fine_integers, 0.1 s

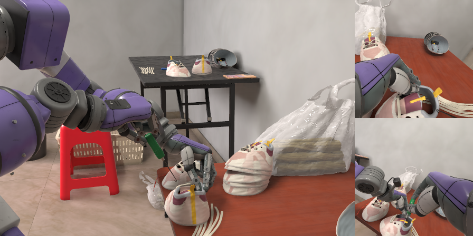R 410 239 207, 3 58 -82, 50 70 51, 3, tips 17 36 124, 17 62 125, 6 45 63, -10 43 56. L 485 344 68, 49 -43 -76, -66 -75 0, 0, tips 14 -39 125, 25 -50 126, 6 -53 126, -10 -42 56. Camera 822 -277 444, -53 80 -29, 84 55 0
40963,23882,20691,-7644,-27701,-8951,265,1662,3565,12423,1665,6210,12529,648,4451,6295,-1014,4326,5568,48519,34401,6813,25607,-9581,9525,0,1432,-3938,12532,2462,-4969,12556,572,-5263,12596,-981,-4189,5639

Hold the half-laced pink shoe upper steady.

40939,24025,20433,-7695,-27845,-8914,0,1865,5147,11841,1827,4664,11905,645,4454,6289,-1013,4334,5571,48514,34405,6797,25605,-9578,9518,0,1572,-5544,11972,2246,-4363,12346,584,-4604,12253,-980,-4228,5589
